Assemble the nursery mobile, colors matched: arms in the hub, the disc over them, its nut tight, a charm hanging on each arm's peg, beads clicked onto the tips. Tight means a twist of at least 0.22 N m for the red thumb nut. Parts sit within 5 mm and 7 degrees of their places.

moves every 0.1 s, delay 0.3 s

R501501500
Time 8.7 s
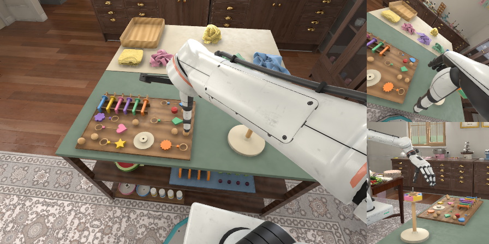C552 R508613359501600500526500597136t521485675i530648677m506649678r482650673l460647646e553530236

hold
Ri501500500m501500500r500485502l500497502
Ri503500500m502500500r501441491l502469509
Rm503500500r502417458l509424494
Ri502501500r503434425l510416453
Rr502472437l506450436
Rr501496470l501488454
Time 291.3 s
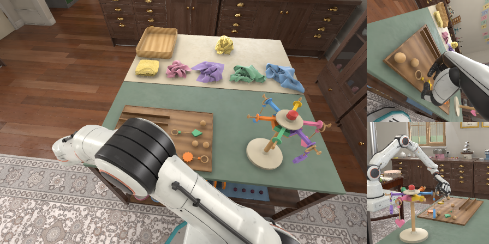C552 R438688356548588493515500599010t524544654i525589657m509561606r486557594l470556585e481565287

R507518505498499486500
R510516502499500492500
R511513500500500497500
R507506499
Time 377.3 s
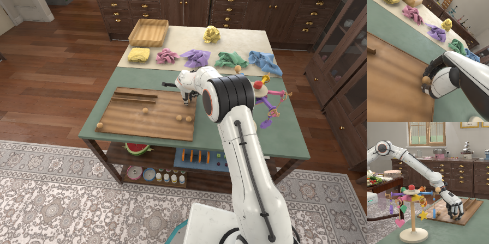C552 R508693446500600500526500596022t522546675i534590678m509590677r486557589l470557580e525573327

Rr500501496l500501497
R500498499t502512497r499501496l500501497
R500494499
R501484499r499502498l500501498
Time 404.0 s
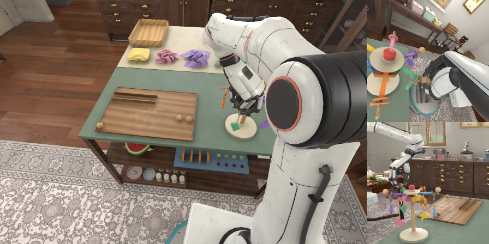C552 R557627373500600500578500438019t522547675i534589678m508587677r486561579l469559572e539536290

hold
Rt503521493i497486496m500491497
Rt501507498i499495499m500497499
Rt500499500i500501500m500501500
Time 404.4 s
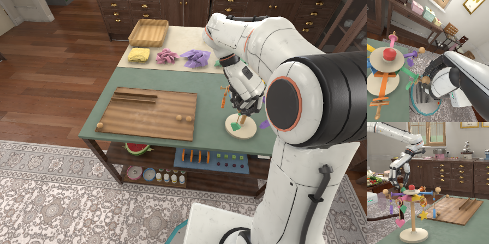C552 R557627373500600500578500438019t522548675i534589678m508586677r486561579l469559572e539536290

Rt500499500i500501500m500501500
Rm500501500
R501498499
R501496499
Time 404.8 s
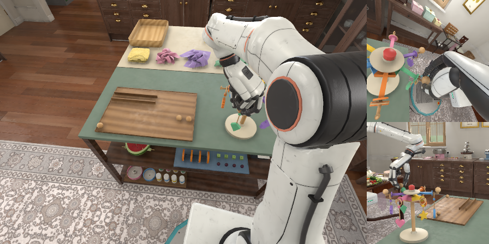C552 R557627372500600500578500438021t522546676i535590678m508587677r486561579l469559572e539536290

hold
R500499498
Ri499499499
hold
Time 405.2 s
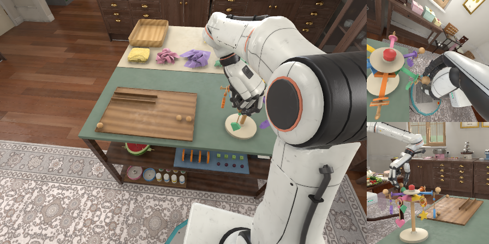C552 R557627372500600500578500438024t521545676i535591678m508588677r486561579l469559572e539536289

R501501499m501500499r501500500l499500500
Rt501502499
hold
hold
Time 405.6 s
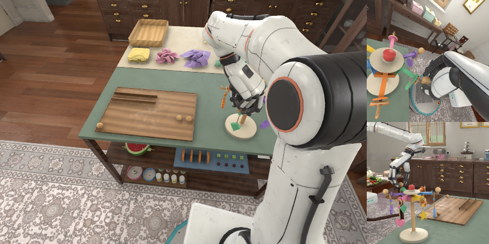C552 R556626372500600500578500438024t522545676i534591678m508588677r486561579l469559572e539536289

Rt500510498i499495499m500497500r499496513l503496511
Rt502523493i498488497m499491497r499497509l503497508
Rt503533488i497482495m499485494r499500502l501500502
Ri497482494r500501496l501501497
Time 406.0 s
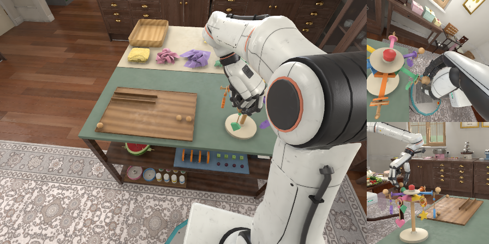C552 R557626372500600500578500438024t522545675i534592678m509589676r487561579l468559572e539536289

Rt503532488i497481494m499485494r500501496l501501497
Rr500501496l500501497
Rl500501497
Ri496480493r500501496l500501497
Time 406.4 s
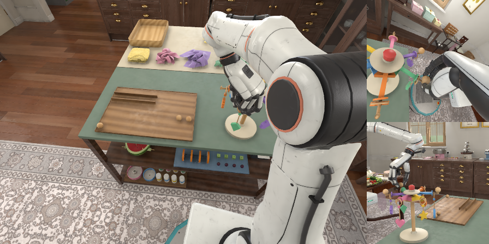C552 R557626372500600500578500438019t522549675i534591678m508587676r486558586l470557577e539536289

R501501499
Rr499502498l500501499
R501502499
R501504498
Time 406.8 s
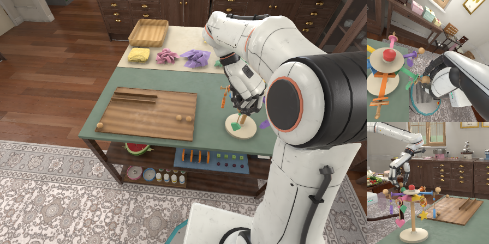C552 R557626372500600500578500438018t522549675i534591678m507586676r486559581l469558574e539536289

R500505498
R500505499
R500506499
R501507499
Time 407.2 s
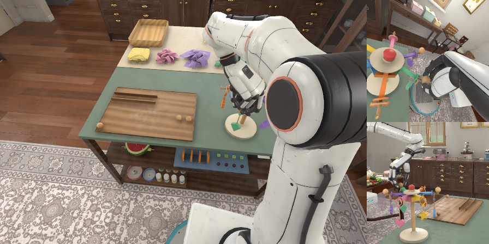C552 R557627372500600500578500438018t522549675i534591678m507586676r485561580l469559572e539536289

R501508499
hold
hold
hold
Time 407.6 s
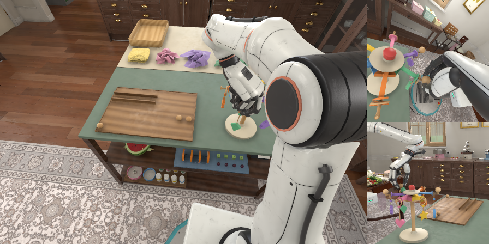C552 R557628373500600500578500438018t521549675i534591678m507586676r485561580l469559572e539536290

R501502499t502525491i498485496m501490496r500501499l500500499
R501497499t501518494i498488497m501493498
R501494499t500511497i498491498m501496499
R501492499t499508498i498493498m501498499
R501492499t499506498i498494498m501499499
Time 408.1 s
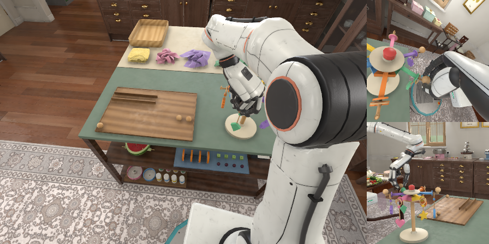C552 R557628373500600500578500438018t521549675i534591678m507586676r485561580l469559572e539536290

R500492498t499505499m501500500
R500491498t498504499i499495498
R500491498t499503499i499495499m500501500
R500494498t500504499i499494499m500499500l501500501
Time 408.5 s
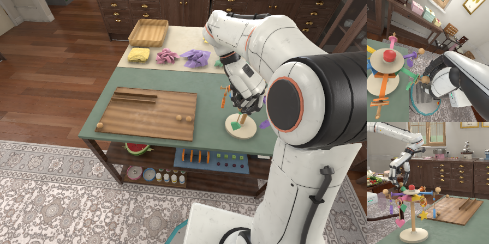C552 R557625373500600500578500438021t522547676i534592678m508586676r486562579l468559572e539536289

Rt501501500i500499500r500499501
Rt501496501i501502501m500500501r500495515l502496513
Rt501496501m500502501r500496514
R501501499t500501500i500500501m500499500r500499507l501498507
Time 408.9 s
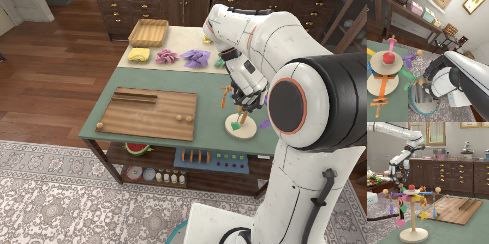C552 R557622372500600500578500438016t521550675i533587677m509587677r486562579l468559572e539536288

Rt500499500i500501500m500501500r500500502l500500502
R501498499t500500501i500499500m500499500
R499486499t500496501i500502500m500503501
R494476500500497501500t500492500i500506500m500507500
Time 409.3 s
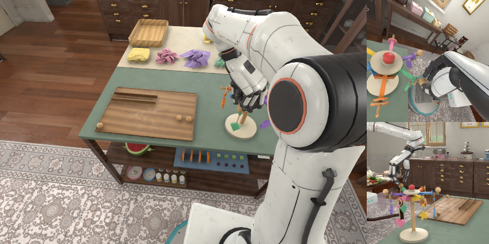C552 R557622372500600500578500438019t522547676i534589678m509587677r486557592l470555584e539536288

R475480503499487502500t500489500i500508500m500510500
R455493506498477502500i500507500
R443508509498472502500
R441518510498470503500i500501500
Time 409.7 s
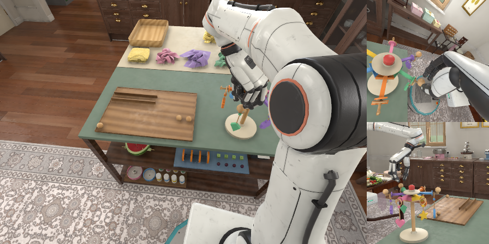C552 R555616373499600500579501439025t521544676i534591678m509590678r486557593l470555584e539535287

R443524510498471504500t500499500
R444526509498471504500
R444527509498471505500
R444527510499472505500
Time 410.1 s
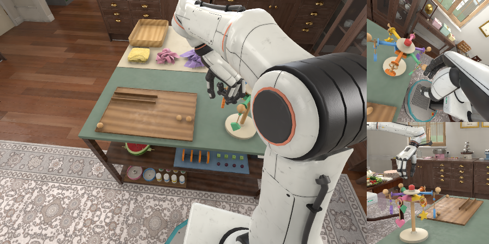C552 R533618377497600495597501474040t521536676i534598678m509597678r486557593l470555584e533535286

R444527510499473505500
R444527510498472506500
R443527510499472506500
R442526510499472506500
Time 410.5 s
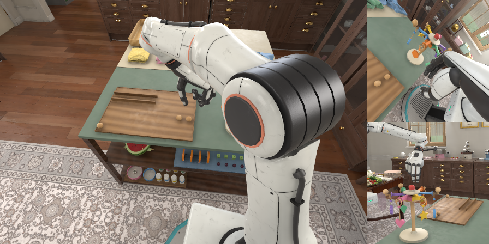C552 R511628381496599489599505512041t521535676i534598678m509597678r486557593l470555584e525538289

R441524509499471505500
R441522509500471505500
R440521508502470506500
R439520507503470505500
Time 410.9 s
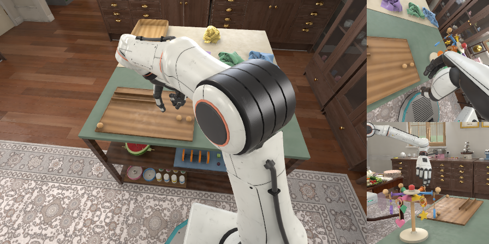C552 R483641387497598482583513555041t521535676i534598678m509597678r486557593l470555584e516543293

R439518506504471505500
R438518505504470505500
R439519504505470505500
R440520504506471505500
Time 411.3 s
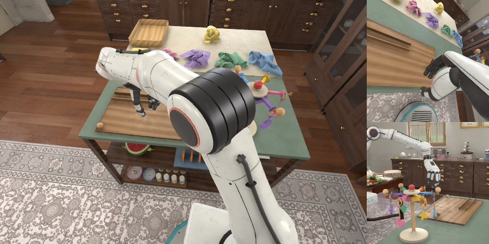C552 R458650391501598480550517585041t521535676i534598678m509597678r486557593l470555584e508549296

R440521504507471505500
R441523504507471506500
R443526504507473507500
R446528505506475507500
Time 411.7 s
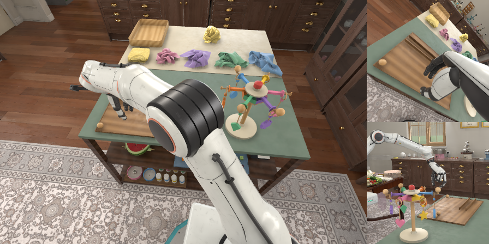C552 R431658394506599486507514599041t521535676i534598678m509597678r486557593l470555584e499556299

R455528504505480506500
R465527504504485505500
R477522504503491505500
R486517503502495504500
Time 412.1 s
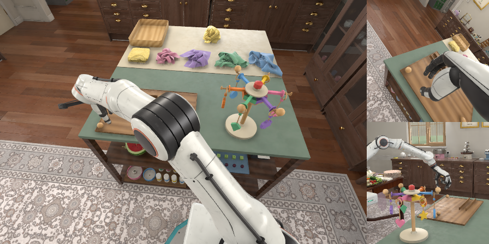C552 R406669397504600496466505594041t521535676i534598678m509597678r486557593l470555584e491567303

R495509502
hold
R501500499
hold
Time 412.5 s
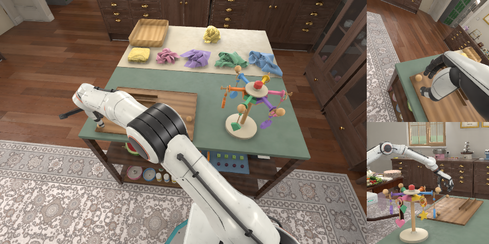C552 R395679399501600500451501587041t521535676i534598678m509597678r486557593l470555584e486577306

hold
hold
R501500500
R501499500
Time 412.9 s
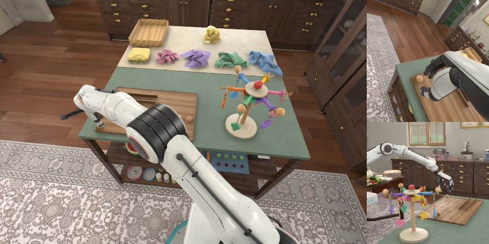C552 R394680399500600500451500587041t521535676i534598678m509597678r486557593l470555584e486577307

hold
hold
hold
hold
hold
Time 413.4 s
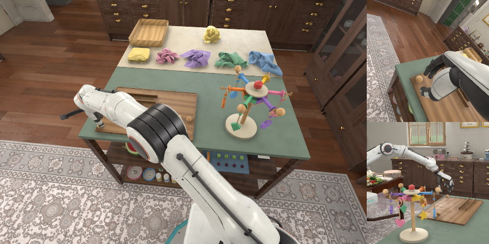C552 R394679399500600500451500587041t521535676i534598678m509597678r486557593l470555584e486577307

hold
R494510504
R487520508
R487526507
R491524505
R496520502
R499516500
